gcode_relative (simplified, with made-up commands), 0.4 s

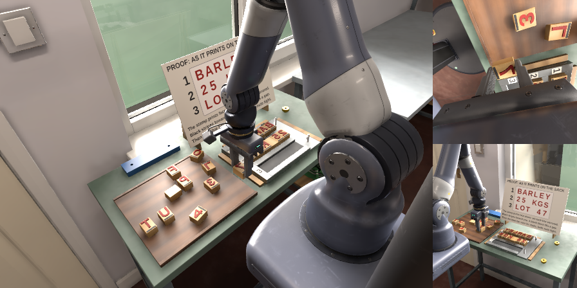R 355 -8 86, 0 1 -100, 100 2 0, 39. Base. Camera -56 364 621, 63 -46 -63, -64 -77 -8

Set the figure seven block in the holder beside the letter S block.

G91 G1 X0.4 Y-84.7 Z-13.9 A0.0 B0.0 C0.0 S29.0
